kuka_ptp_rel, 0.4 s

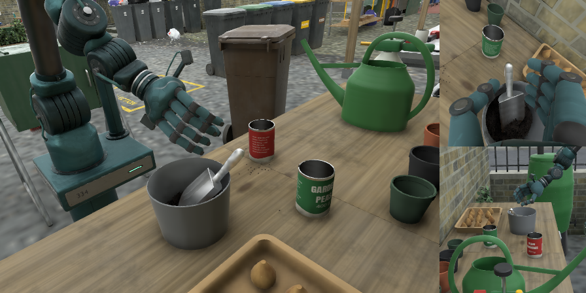R joints -4 9 136 -17 -20 51, 558 128 1025, 78 32 -54, 55 -77 33, 40, tips 0 -30 144, 35 29 147, 12 28 147, -12 28 147, -35 29 147. Camera 966 -201 1278, -66 57 -48, 68 73 -7

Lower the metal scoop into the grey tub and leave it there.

PTP_REL {A1 8.26, A2 -2.75, A3 -13.84, A4 -14.09, A5 30.98, A6 2.31}
GRIP(74.1)
SET_thumb({thumb_x 0.0, thumb_y -14.1, thumb_z 0.1})
SET_index({index_x 0.0, index_y 14.2, index_z 0.1})
SET_middle({middle_x 0.0, middle_y 14.1, middle_z 0.1})
SET_ring({ring_x 0.0, ring_y 14.9, ring_z 0.1})
SET_little({little_x 0.0, little_y 14.4, little_z 0.1})
